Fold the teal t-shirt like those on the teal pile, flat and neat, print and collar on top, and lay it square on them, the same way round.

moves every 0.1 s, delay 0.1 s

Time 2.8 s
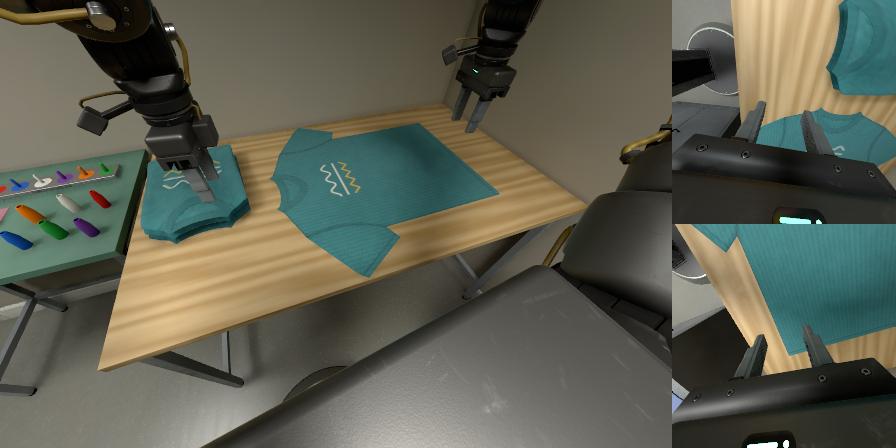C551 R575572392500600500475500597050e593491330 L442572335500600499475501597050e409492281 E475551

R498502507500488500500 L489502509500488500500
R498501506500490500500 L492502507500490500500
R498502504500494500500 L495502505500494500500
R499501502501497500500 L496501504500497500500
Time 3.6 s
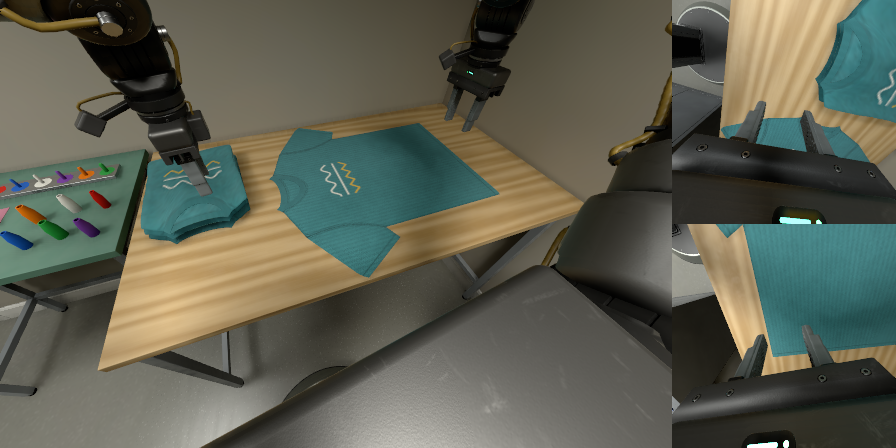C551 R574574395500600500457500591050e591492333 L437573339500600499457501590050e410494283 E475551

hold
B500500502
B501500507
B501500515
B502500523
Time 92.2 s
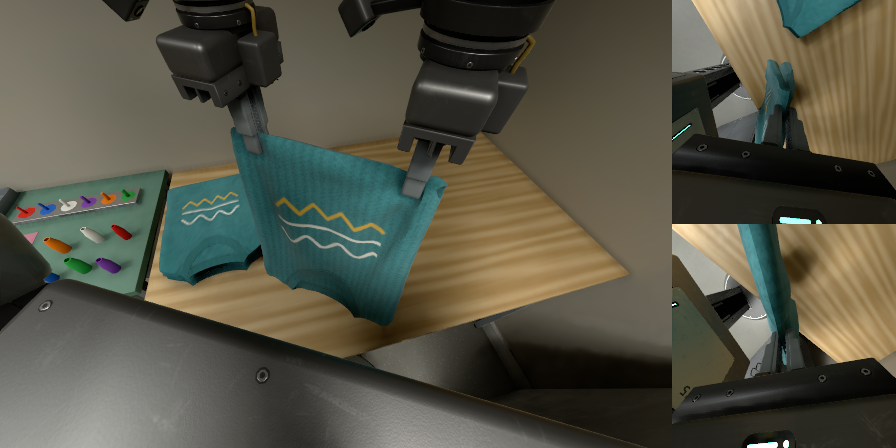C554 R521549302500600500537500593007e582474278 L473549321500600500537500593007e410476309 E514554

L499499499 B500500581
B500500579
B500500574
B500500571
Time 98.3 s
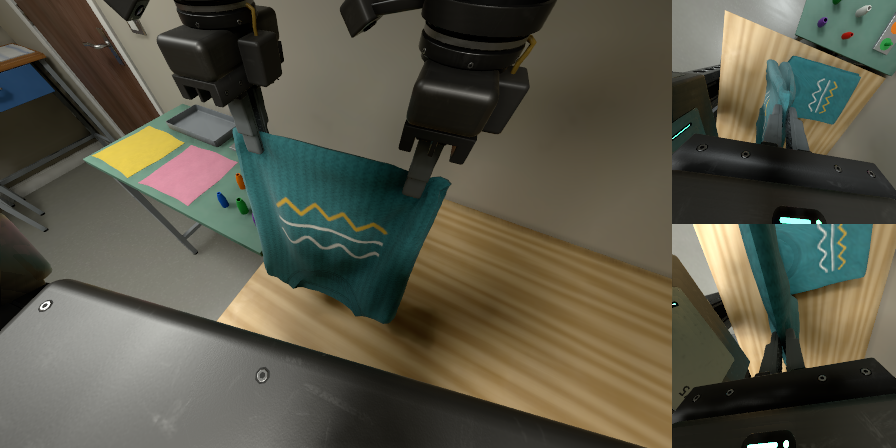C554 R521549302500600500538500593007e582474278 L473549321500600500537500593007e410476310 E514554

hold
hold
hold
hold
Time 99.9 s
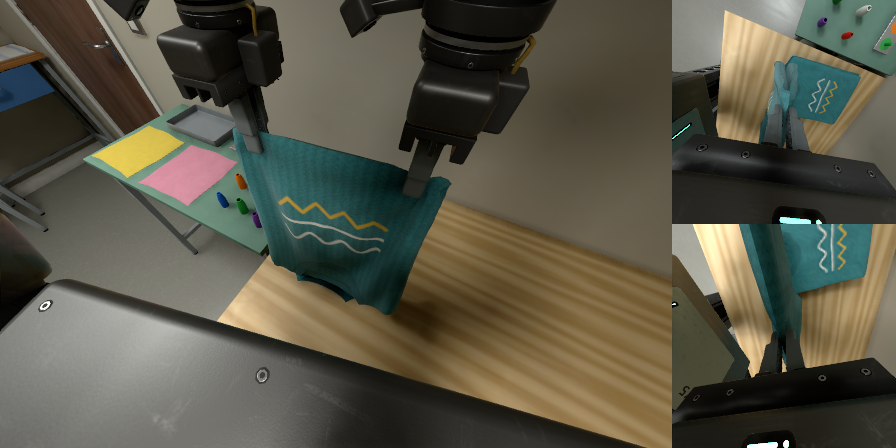C554 R521549302500600500538500593007e582474278 L473549321500600500537500593007e410476310 E514554

hold
hold
hold
hold
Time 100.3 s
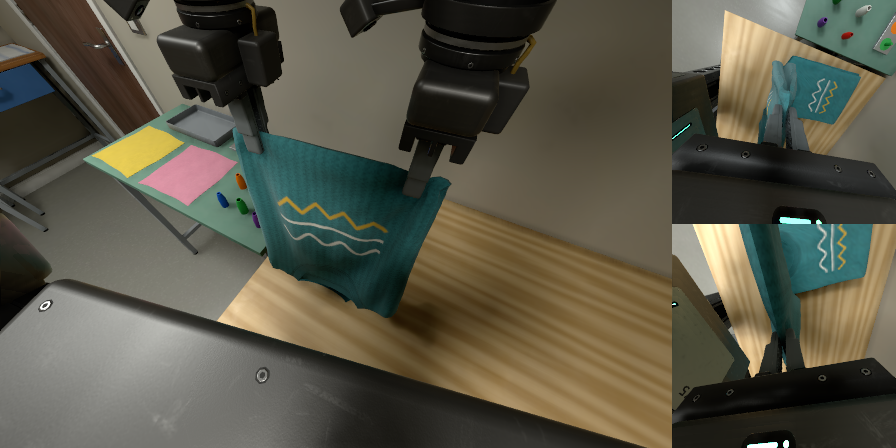C554 R521549302500600500538500593007e582474278 L473549321500600500537500593007e410476310 E514554

hold
hold
hold
hold
R499501500499500501500 L499501500499500501500
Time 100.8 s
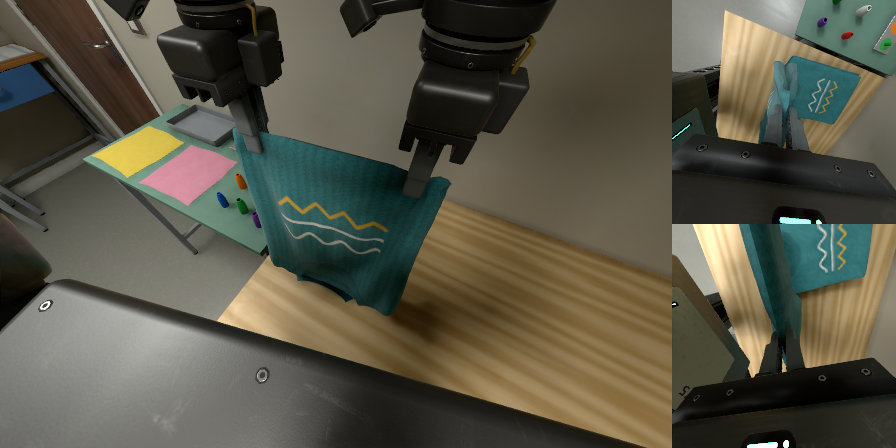C554 R521549302500600500538500593007e582474278 L473549321500600500537500593007e410476310 E514554

R497502499497500501500 L497502500497500501500
R493504499493500502500 L493505500493500502500
R490507500490500504500 L490507500490500504500
R487511501489500505500 L488510501489500505500e505502505
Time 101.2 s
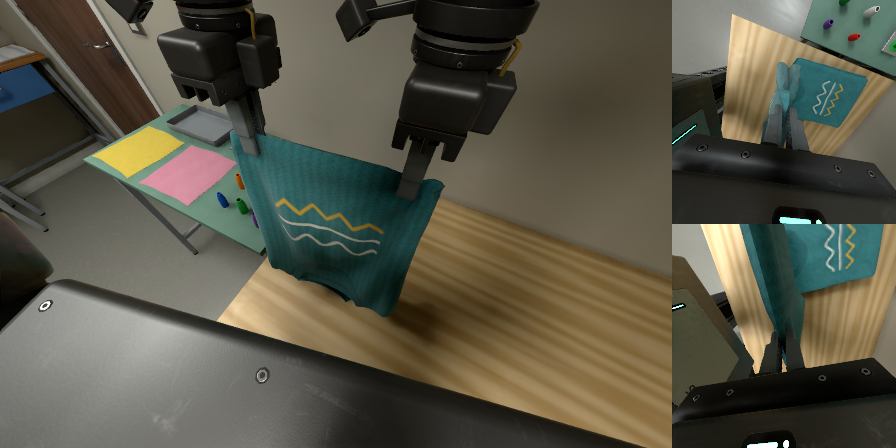C554 R518551302497600492538509592007e581477282 L471551321496600491537510592007e410478312 E514554

R488513500488500505500 L488513501488500505500e506500503
R490514499489500505500 L490514500489500505500e506502505
R491515499491500504500 L491514499491500504500
R494515500494500503500 L494515500494500503500
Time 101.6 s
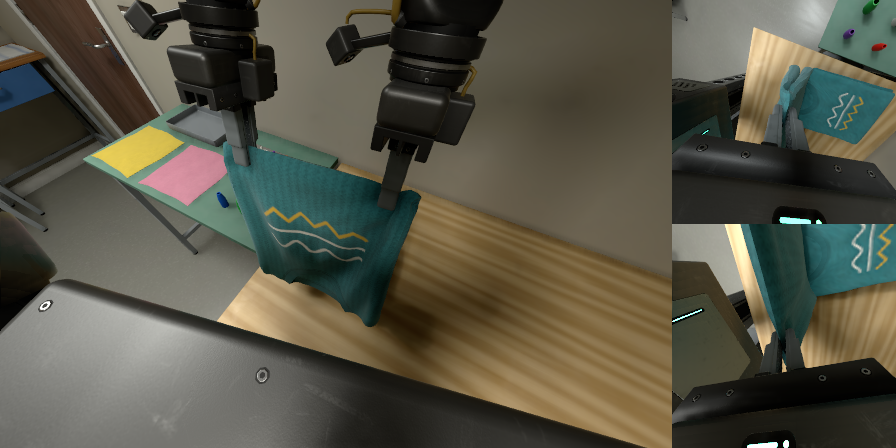C554 R514557302490597477537525589007e581484291 L466557321490597476537526589007e412479314 E514554

R496516500496500502500 L495516501496500502500
R498518501 L498518501
R500519501 L500519501
R501518502 L501519502
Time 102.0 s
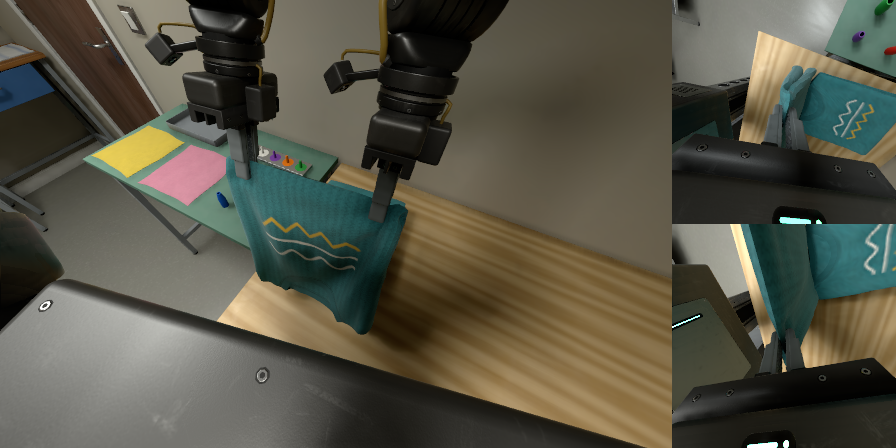C554 R513563302489596473537529588007e582488295 L465563322488595473536530588007e413482318 E514554

R502517503 L502517503
R504514507 L503514507
R505511511 L505511511
R506508514 L506508514
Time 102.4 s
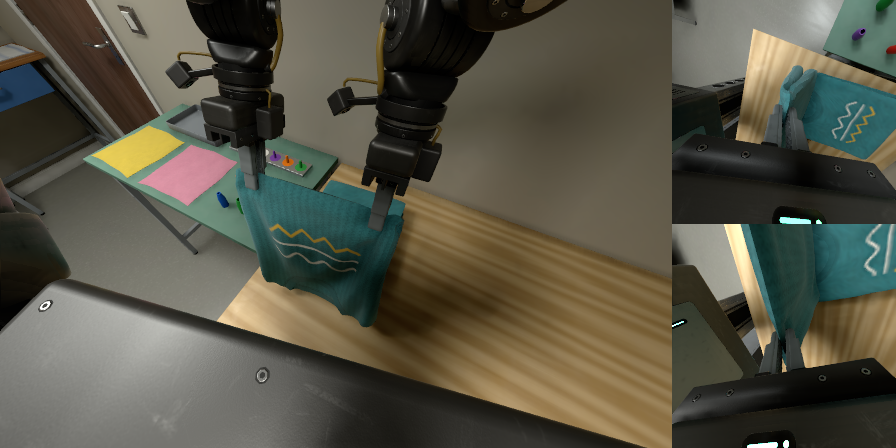C554 R514570305489596473537529588007e582493299 L467571325488595473536530588007e415487324 E514554

R506505514 L506505514
R505502511e499498499 L505503510
R503501506 L503501506
R501500502
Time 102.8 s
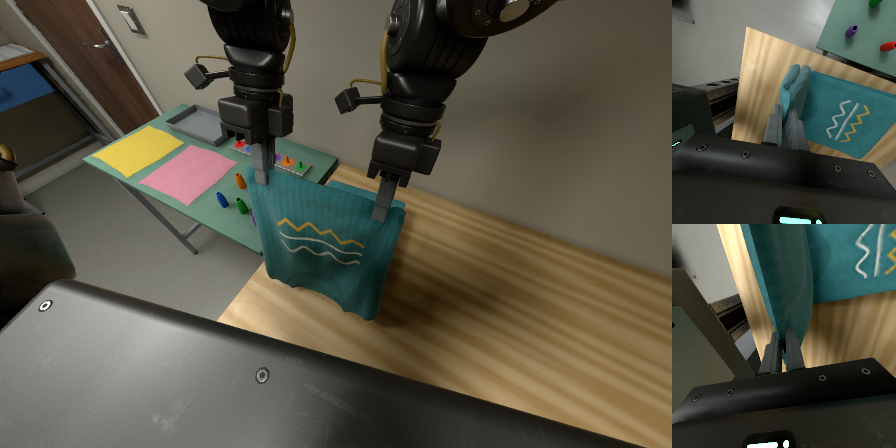C555 R516572310489596473537529588007e582493299 L469572329488595473536530588007e418488326 E514554

hold
hold
R500500500499500500500
hold
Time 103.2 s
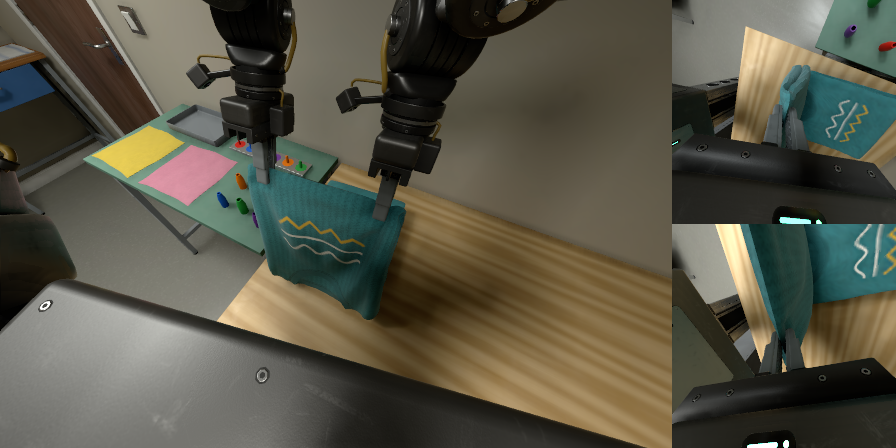C554 R516572310489596473537529588007e582494299 L469572329488596473536530588007e418488326 E514554

hold
hold
L500500500499500500500
hold
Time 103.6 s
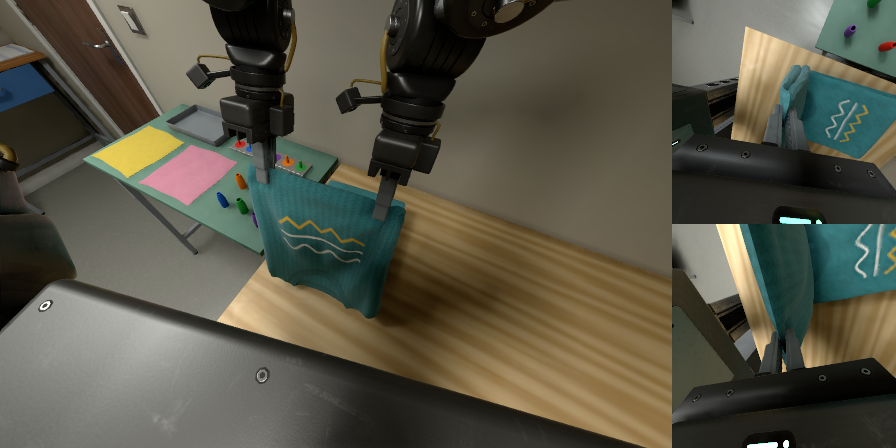C554 R516572310489596473537529588007e582494299 L469572329488596473536530588007e418488326 E514554

hold
hold
hold
hold
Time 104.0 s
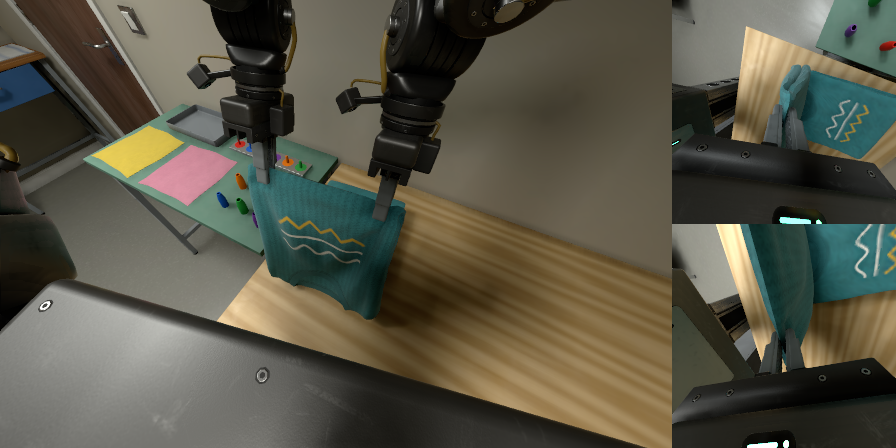C554 R516572310489596473537529588007e582494299 L469572330488595472536530588007e418488326 E514554

hold
hold
hold
hold
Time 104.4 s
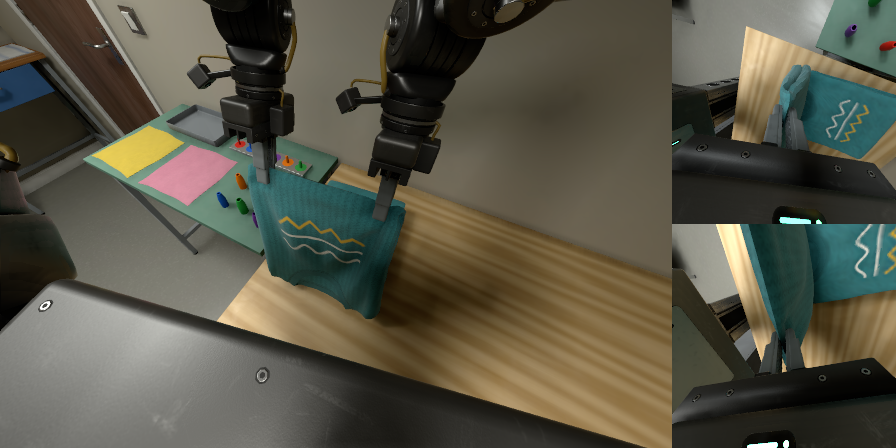C554 R516572310489596473537529588007e582494299 L469572330488595472536530588007e418488326 E514554

hold
hold
hold
hold
hold
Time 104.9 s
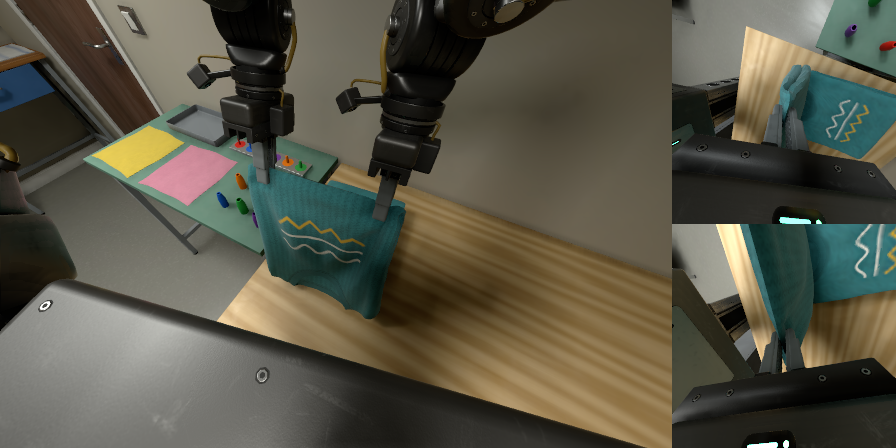C554 R516572310489596473537529588007e582494299 L469572330488595472536530588007e418488326 E514554

hold
R501500501 L501500501
R502500504 L502500504
R504501509 L503502509
R506503513 L505503513
R509505518 L508505518e515500504
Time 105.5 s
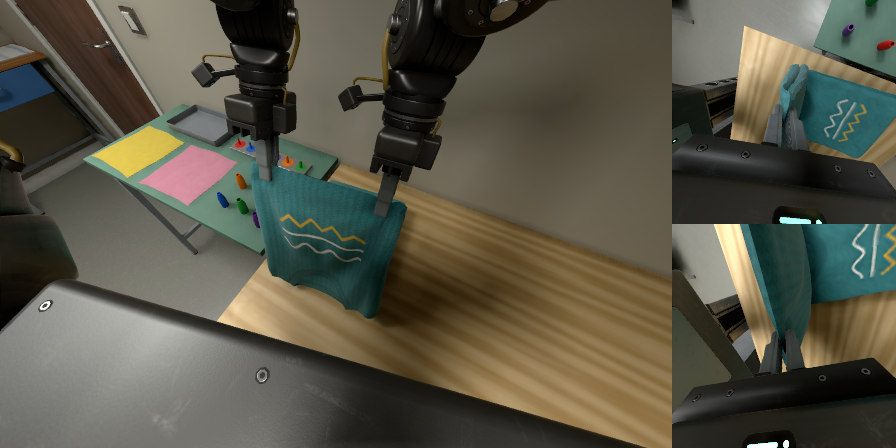C554 R517573313489596473537529588007e582494300 L469573332488595472536530588007e420488327 E514554

R510507522 L510507522
R510508524 L510509523
R510510524 L510510524
R510511524 L510511524
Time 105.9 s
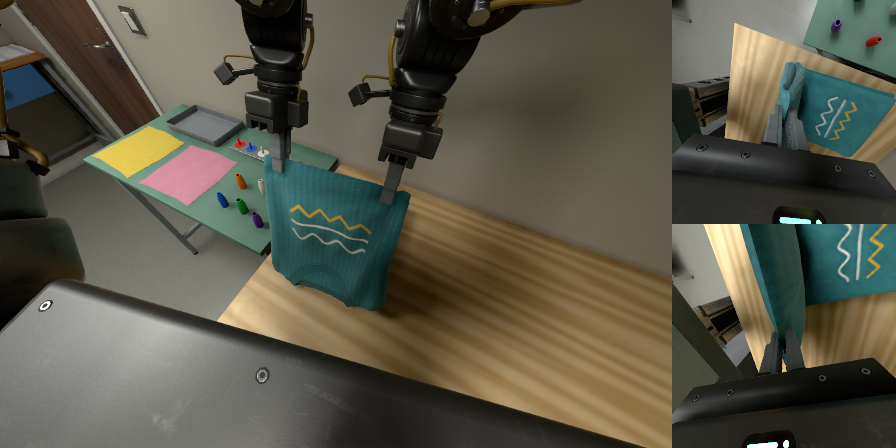C554 R521576322488595472537530588007e580495301 L473576341488595472536530588007e427489329 E514554

R511512524 L510512524
R511512523 L510513523
R510513522 L510513523
R510514522501500500500 L509514522501500500500
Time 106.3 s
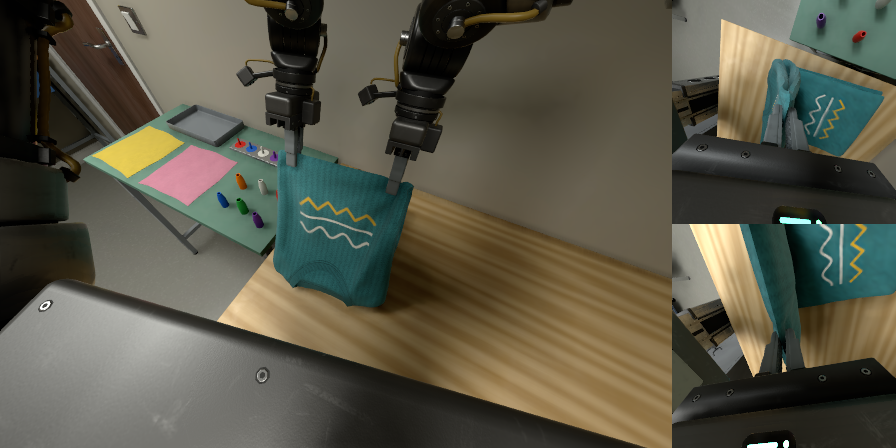C554 R525581332488595472537530588007e578499304 L478581351488595472536530588007e435493333 E514554

R509515522 L509515521
R509515521501500499500 L509516520501500500500
R509516520502500499500e491508506 L509516521502500500500
R509517520e493509506 L509517520502500499500
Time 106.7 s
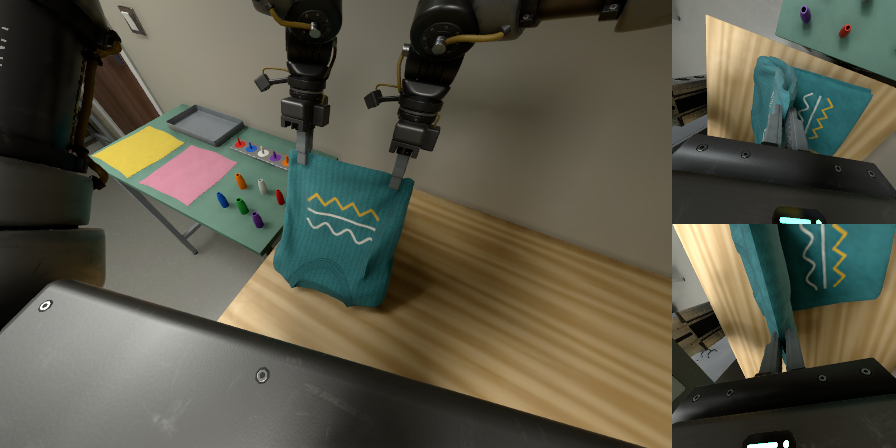C554 R529587341489596474537529588007e574503307 L481588360488596473536529588007e444499337 E514554

R508518519502500500500 L509518518502500499500
R508519518502500499500 L507519517502500499500
R508519516502500499500 L507519516
R506517513502500499500 L506517514502500499500e507519509
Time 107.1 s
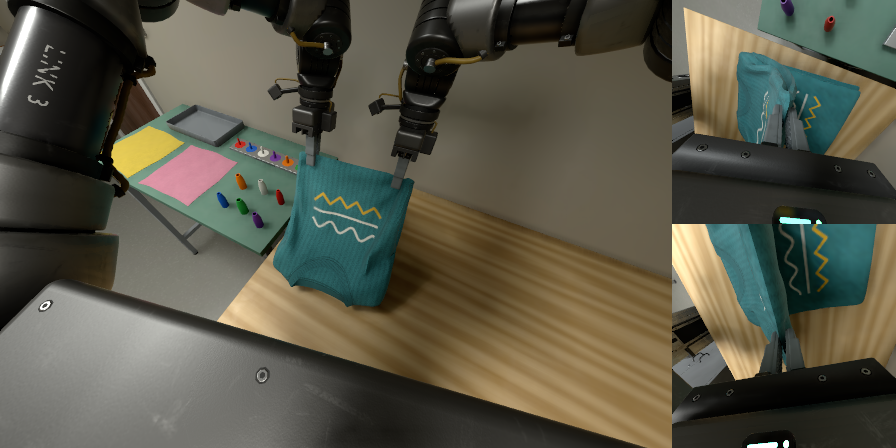C554 R533595349490597476538526589007e572508310 L485596368490596476537526589007e449505340 E514554

R505513510 L505514511
R503509507 L503509506
R502505504501500500500 L502505503501500500500
hold
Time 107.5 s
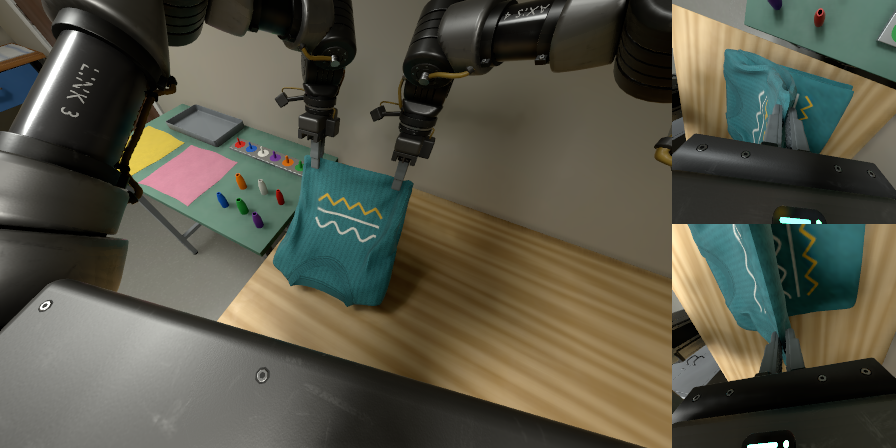C555 R535601353491597478538524589007e570512312 L487601372490597477537525590007e453511343 E514554

hold
hold
hold
hold
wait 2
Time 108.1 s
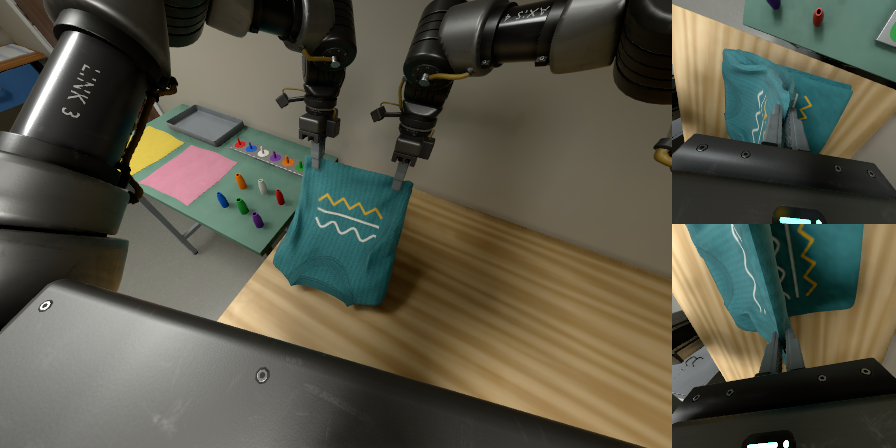C554 R535601353490597478538524589007e570512312 L487601372490597478537524590007e452511343 E514554

R501501500 L500501500
R501502502 L501502502
R502505504501499500500 L502506505
R503508507 L503509507501499500500
R504512509501500499500 L503512509
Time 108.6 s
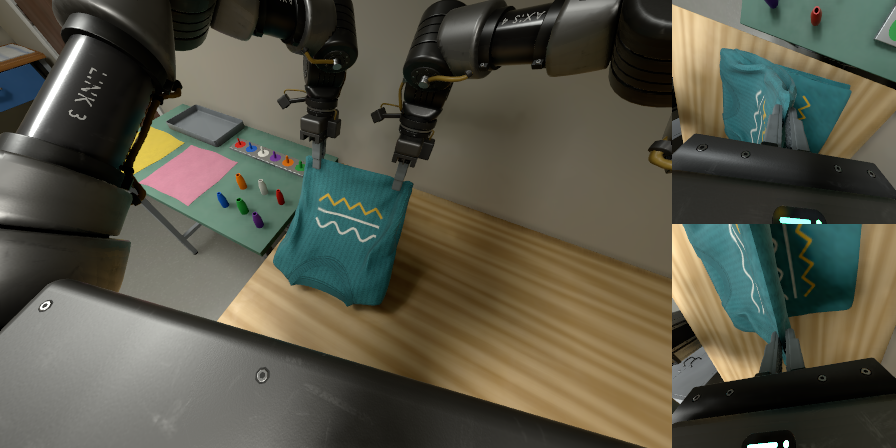C554 R536603355491597479537523590007e570514313 L487603374490597478537524590007e454513343 E514554

R504514511501500499500 L504513511501500499500
R505515511502500499500 L505515511501500499500e506517505
R505516512 L505517511502500499500e506520506
R506517512 L505517511e508519505
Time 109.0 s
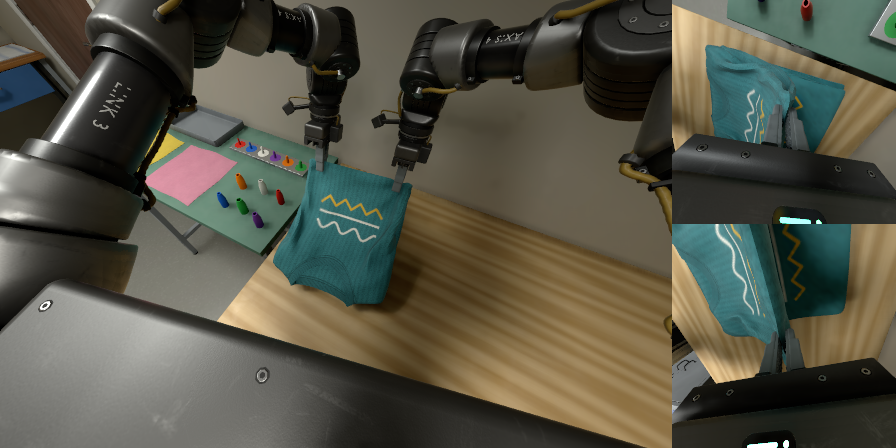C554 R537608359492598481538521590007e568518314 L489609378492598480537522590007e456518345 E514554

R505517512502500500500 L505517512502500500500
R505516511502500499500e497519506 L505517512
R505517510502500499500 L505518510502500499500
R504517510 L504517510
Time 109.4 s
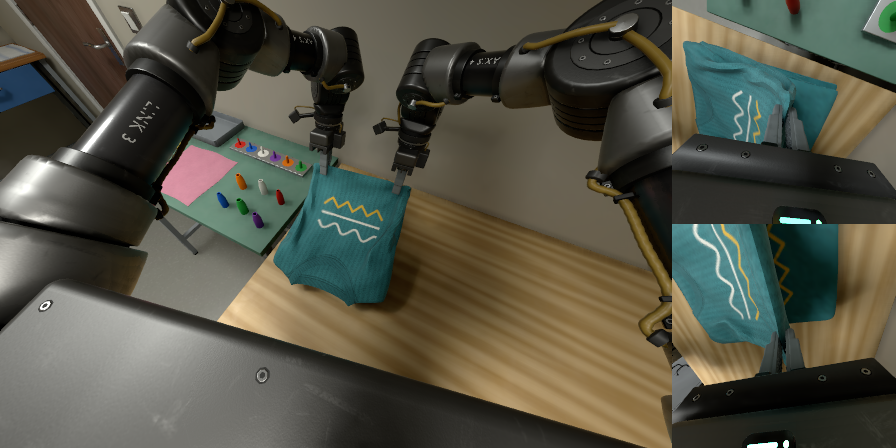C554 R539616364492598483538519590007e566527318 L491617384492598482537520591007e461527346 E514554

R504517511502500499500 L503517511
R504518511 L504517510501500500500e510523502
R505518510 L505518510502500500500
R505518510501500500500 L505519510
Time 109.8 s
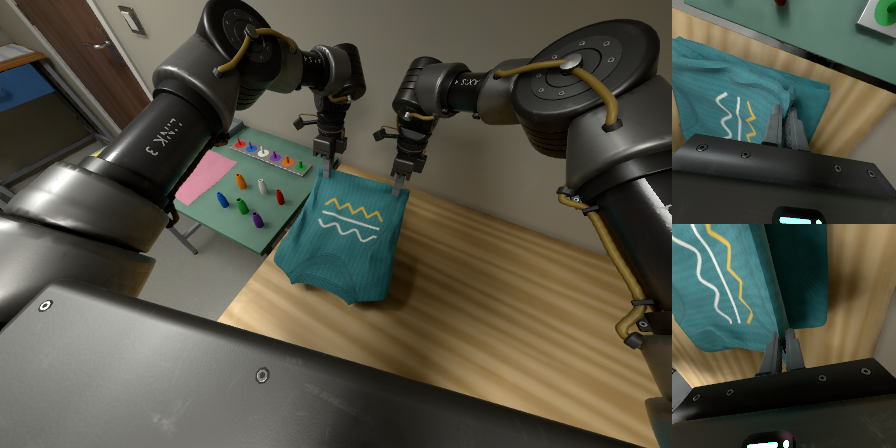C554 R541624369493598484539517591007e563534319 L493624388493598484537518591007e466536347 E514554

R504518510502499499500 L505518510501500499500
R505517510 L504517509502500499500
R504516509 L504516509
R503514508501500500500 L502514508
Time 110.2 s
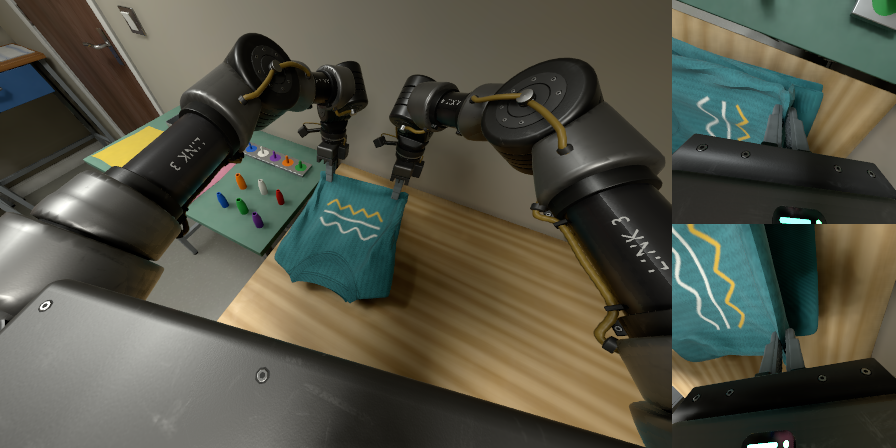C554 R543630372494599485538516591007e560540320 L494631391493599485538516591007e469542347 E514554

R503511507 L503512507
R502508504501500500500 L502508504
R501504502 L502504502
L500501501501499499500
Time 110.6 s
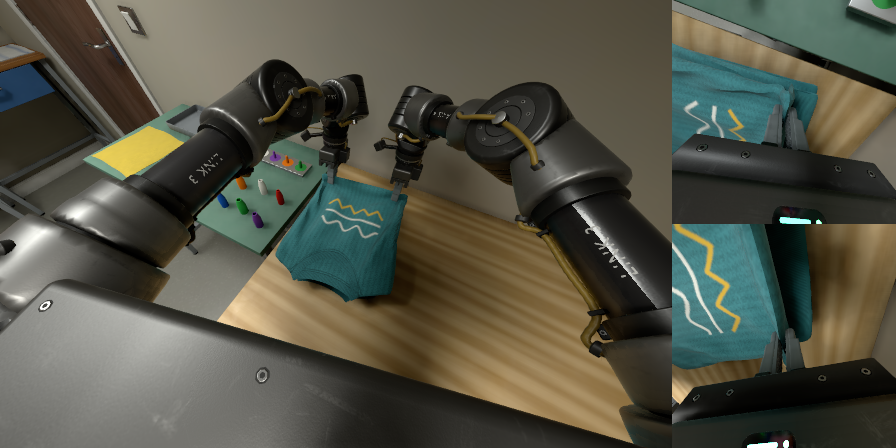C554 R544635375494599486538515591007e557546320 L495635394493599485538516591007e474549345 E514554

R500500501
hold
hold
hold
